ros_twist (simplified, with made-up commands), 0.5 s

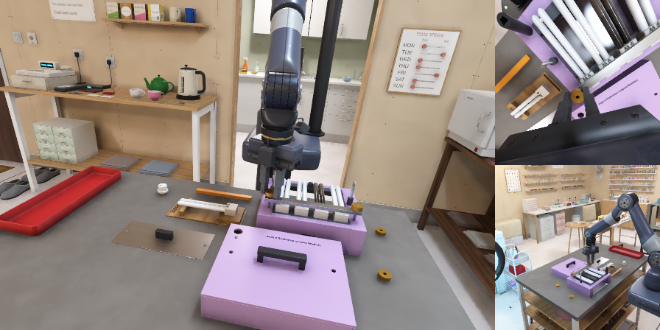R 522 43 989, -1 0 -100, 37 93 0, 23. Base. Camera 1094 84 1290, -91 -16 -39, -20 98 6

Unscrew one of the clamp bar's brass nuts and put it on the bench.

twist: {linear: {x: -0.001, y: 0.000, z: 0.010}, angular: {x: 0.00, y: 0.00, z: 0.00}}
gripper: {position: 0.018}
cmd_vel: {linear: {x: 0.000, y: 0.000}, angular: {z: 0.000}}
